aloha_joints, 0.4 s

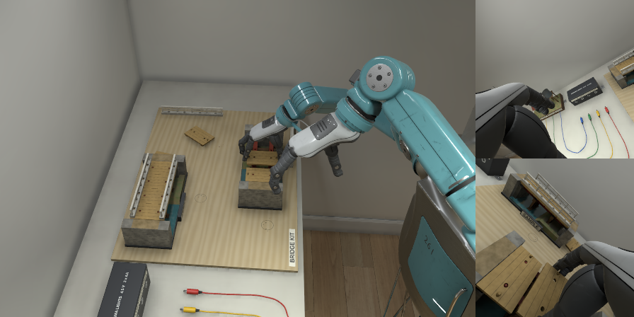R joints -10 66 41 128 58 -88 37, 413 -471 959, 0 0 -100, 94 -33 0, 84, tips 15 -3 125, 21 97 127, 5 96 125. L joints 151 -4 -87 60 -80 98 -115, 469 -63 1292, 0 0 -100, -100 0 0, 96, tips 15 12 123, 21 -106 124, 4 -106 125. Torso joints 239. Base. Camera 742 492 1909, -19 -70 -69, -97 26 0
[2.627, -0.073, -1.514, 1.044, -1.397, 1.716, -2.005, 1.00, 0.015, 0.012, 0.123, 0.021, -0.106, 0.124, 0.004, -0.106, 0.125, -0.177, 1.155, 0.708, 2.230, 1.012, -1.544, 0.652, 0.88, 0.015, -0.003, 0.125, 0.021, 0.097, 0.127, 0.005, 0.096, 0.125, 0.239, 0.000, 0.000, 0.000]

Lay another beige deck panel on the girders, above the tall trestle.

[2.627, -0.073, -1.514, 1.044, -1.397, 1.716, -2.005, 1.00, 0.015, 0.012, 0.123, 0.021, -0.106, 0.124, 0.004, -0.106, 0.125, -0.185, 1.111, 0.719, 2.225, 1.010, -1.519, 0.629, 0.72, 0.015, 0.006, 0.126, 0.021, 0.096, 0.127, 0.004, 0.089, 0.125, 0.239, 0.000, 0.000, 0.000]
